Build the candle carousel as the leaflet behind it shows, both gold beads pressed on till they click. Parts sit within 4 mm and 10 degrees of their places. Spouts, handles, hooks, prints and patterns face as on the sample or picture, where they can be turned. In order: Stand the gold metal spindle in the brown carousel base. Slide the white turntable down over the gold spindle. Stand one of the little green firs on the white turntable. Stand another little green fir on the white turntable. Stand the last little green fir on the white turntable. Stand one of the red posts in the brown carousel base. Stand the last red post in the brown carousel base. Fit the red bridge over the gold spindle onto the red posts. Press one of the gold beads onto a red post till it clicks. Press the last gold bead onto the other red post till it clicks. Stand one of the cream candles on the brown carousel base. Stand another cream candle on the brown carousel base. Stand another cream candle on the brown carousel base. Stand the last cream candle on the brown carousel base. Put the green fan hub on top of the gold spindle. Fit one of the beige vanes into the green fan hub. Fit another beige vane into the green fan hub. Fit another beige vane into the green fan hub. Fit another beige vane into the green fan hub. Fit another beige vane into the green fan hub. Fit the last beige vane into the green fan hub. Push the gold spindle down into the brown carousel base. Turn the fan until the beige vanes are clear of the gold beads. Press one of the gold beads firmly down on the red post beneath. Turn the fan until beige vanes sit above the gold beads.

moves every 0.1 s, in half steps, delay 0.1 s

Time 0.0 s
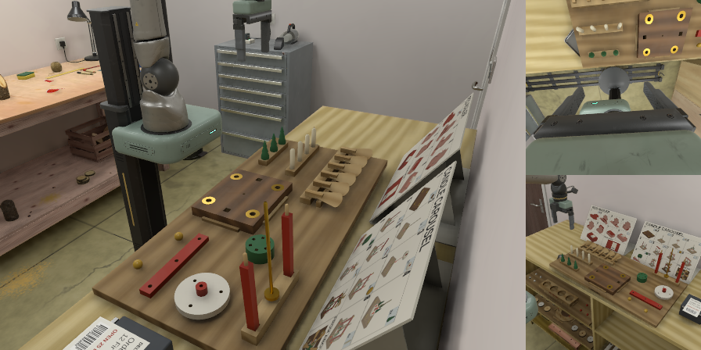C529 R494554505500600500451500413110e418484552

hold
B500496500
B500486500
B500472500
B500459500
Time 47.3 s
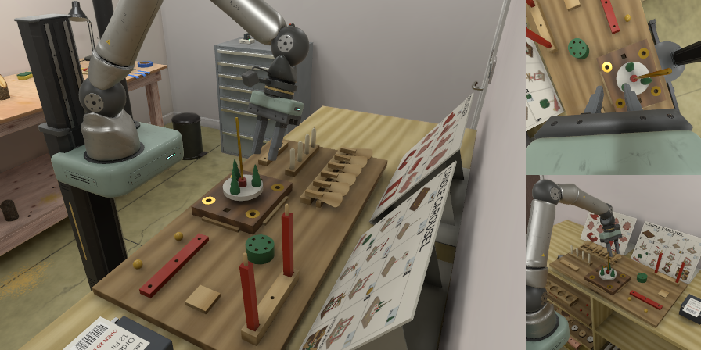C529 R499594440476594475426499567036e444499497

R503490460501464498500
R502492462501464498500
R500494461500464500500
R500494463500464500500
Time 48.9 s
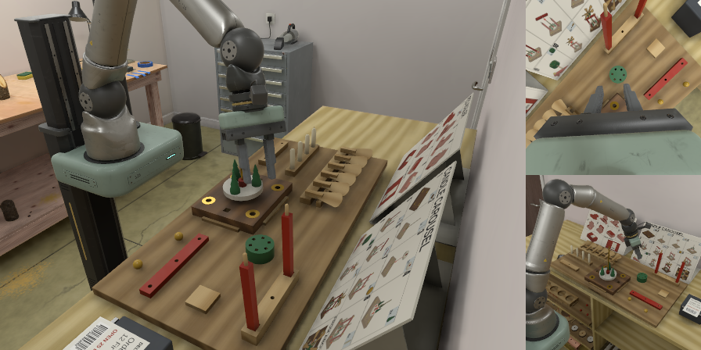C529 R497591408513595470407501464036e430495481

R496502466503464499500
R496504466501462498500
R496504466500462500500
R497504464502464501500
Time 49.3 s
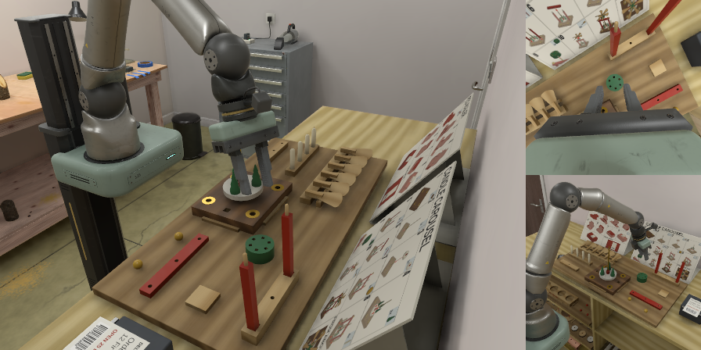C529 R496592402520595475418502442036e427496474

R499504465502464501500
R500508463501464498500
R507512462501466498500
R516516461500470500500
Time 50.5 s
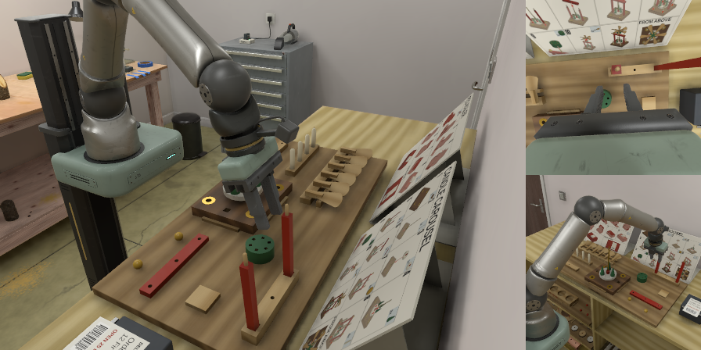C529 R502598386528595487451503413036e428506455

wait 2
R509504495
R520512489
R530520484
R533520481
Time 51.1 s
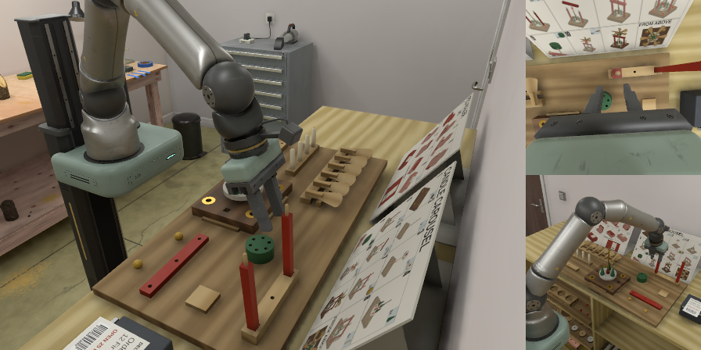C529 R504599385528595487451503413036e430508454

R528518483
R520514489
hold
R503502499
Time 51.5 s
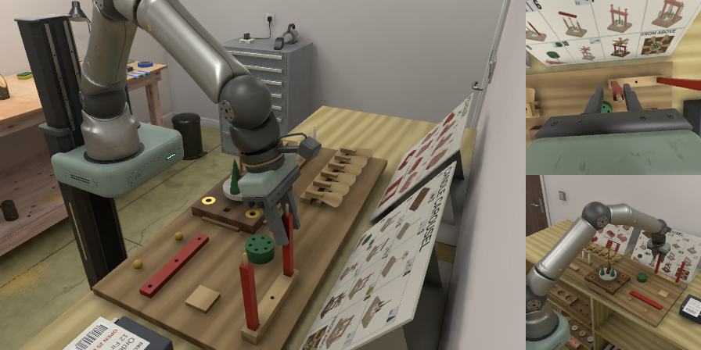C529 R510603382528595488451503413036e435513450

R500498500500500500463
hold
hold
R500500500
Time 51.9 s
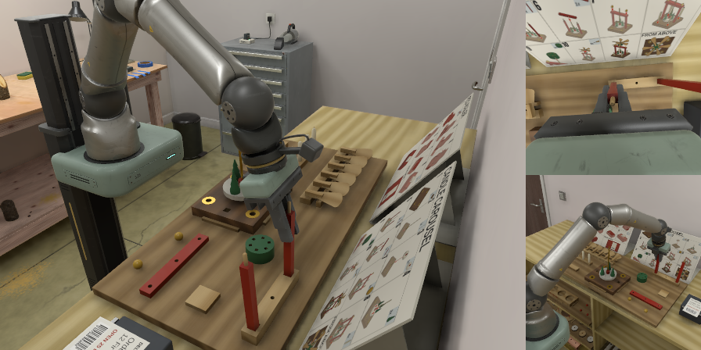C529 R510603382528595488451503413013e435514450

hold
hold
R500476500
R500452500
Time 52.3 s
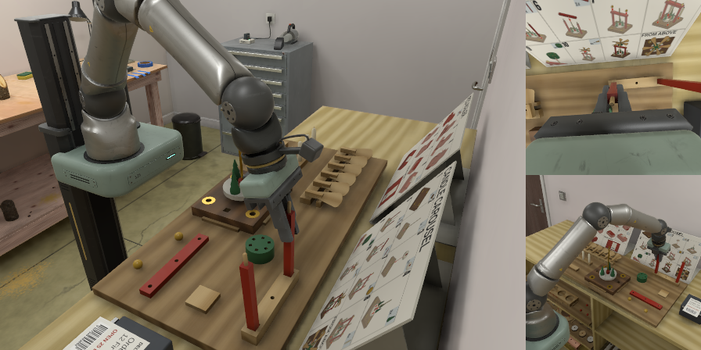C529 R510603382528595488451503413013e435514450

R497438512
R497440529
R495450561
R495466588
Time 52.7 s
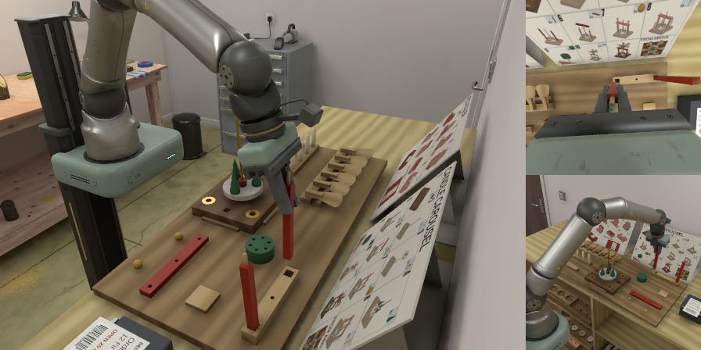C529 R509590386528595487451503413013e433509454

R495478604
R492484605500500500500
R492488607
R493490607
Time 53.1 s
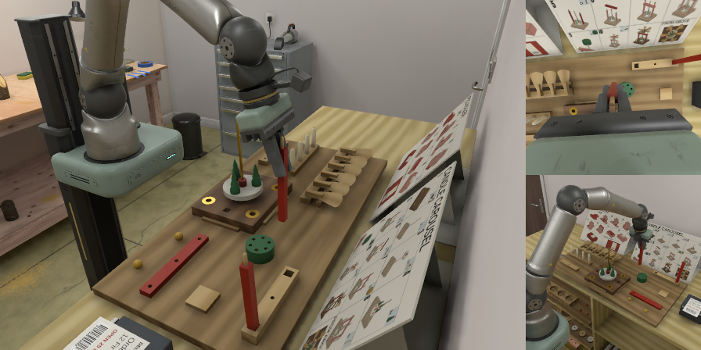C529 R508585406529595487451503413013e427498468

R493494607500500500500
R492494607
R489494608
R484498608
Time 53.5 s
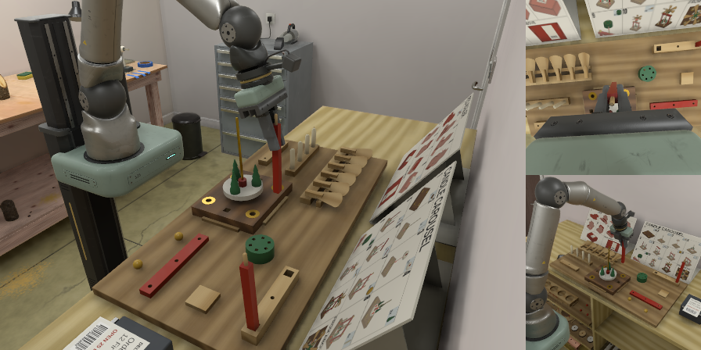C529 R506583432529595487451503413013e420491482

R477504605
R472508601
R467520588502498501500
R466530573
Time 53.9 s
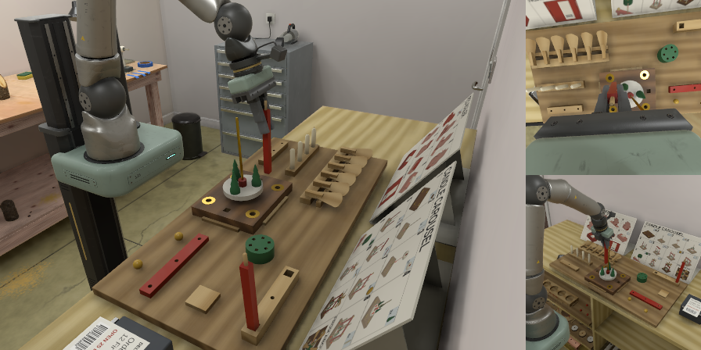C529 R501585455529595487451503413013e412486494

R478538545
R489540522
R498528506
hold
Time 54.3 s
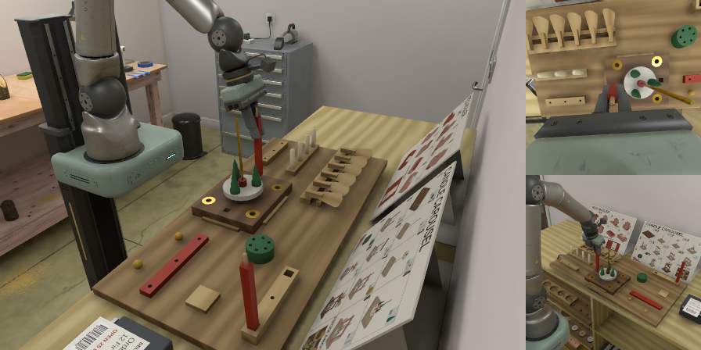C529 R497593464529595488451503413013e410486497

hold
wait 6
R499502502
R499508502499502502500
R499510502
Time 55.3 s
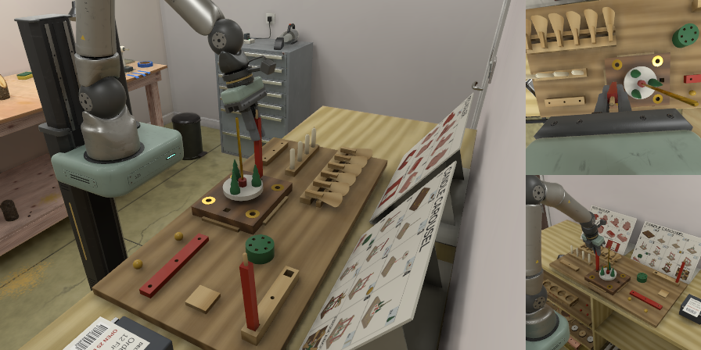C529 R497593464529595488451503413013e410486497

R500512500
R498512499
R500512500
R500510500
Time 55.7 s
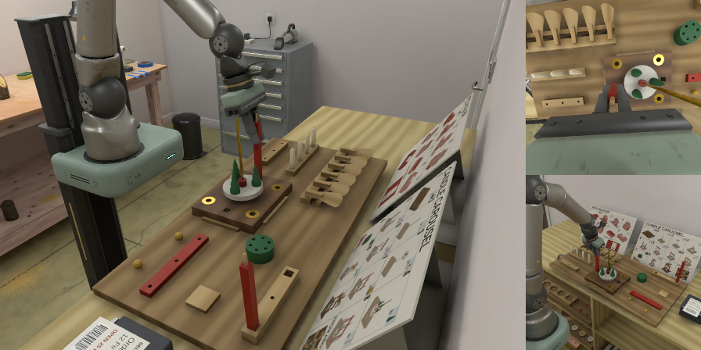C529 R497596464528595487451503413013e412486496

R500512500
R500516500
R499516502
R499518502
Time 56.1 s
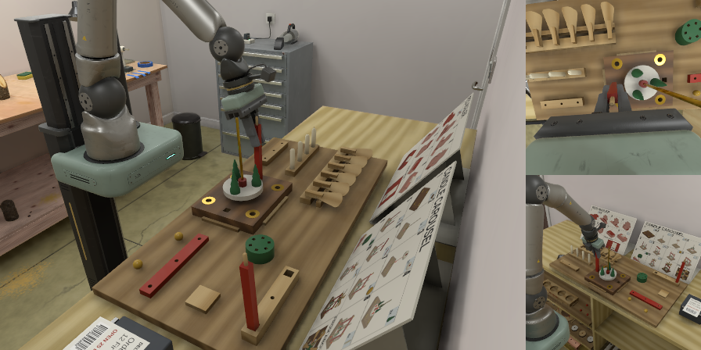C529 R497597464528595487451503413013e413486495

R500518500
R500518500
R500518500
R500518500
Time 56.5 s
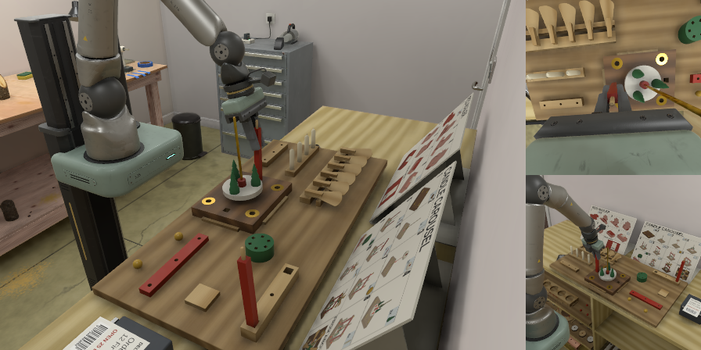C529 R497600464528595487451503413013e414487495

R500518500
R500520500
hold
R501522498
hold
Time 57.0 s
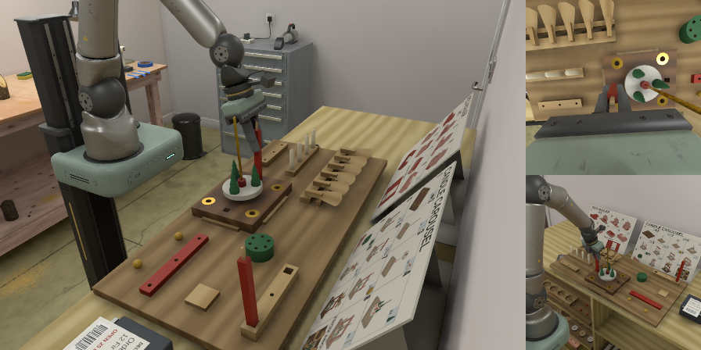C529 R497601464528595487451503413013e415487494

hold
R501510498
R501502498502500501516
R501500498
R500498500
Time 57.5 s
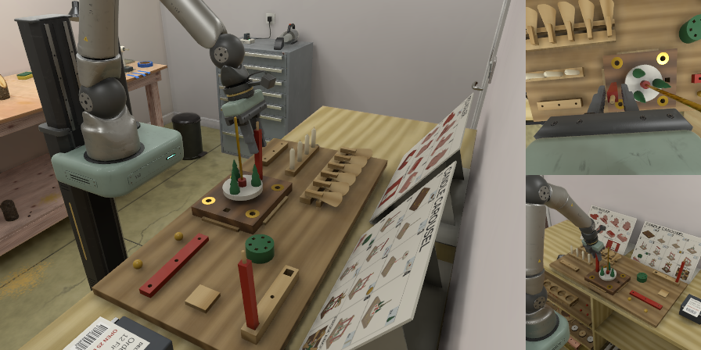C529 R497601464528595487451503413029e414487494

hold
hold
hold
hold
R496488500
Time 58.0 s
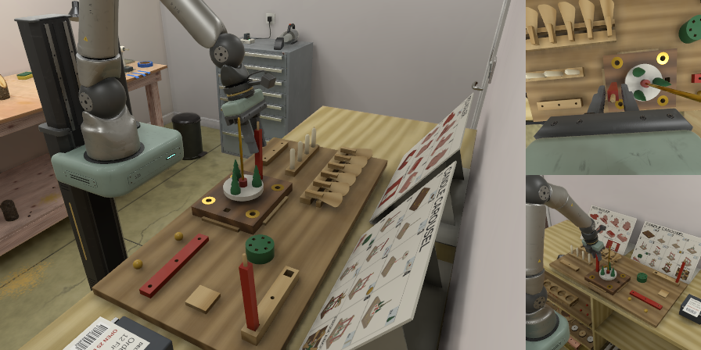C529 R497600464528595487451503413029e414487494

R490474504
R484460508
R484452508
R486458507
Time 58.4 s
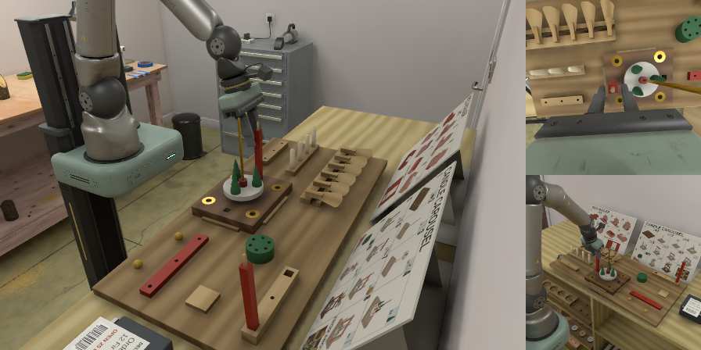C529 R495595465528595487451503413029e410486497

R489470506
R495486502
hold
hold
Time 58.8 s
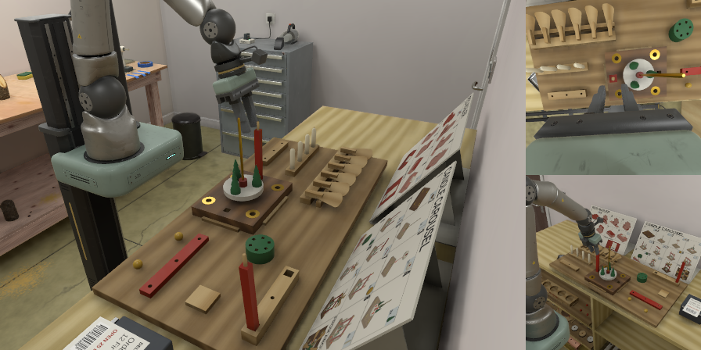C529 R492588466528595487451503413029e404484501

hold
hold
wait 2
R490480503
R478462502
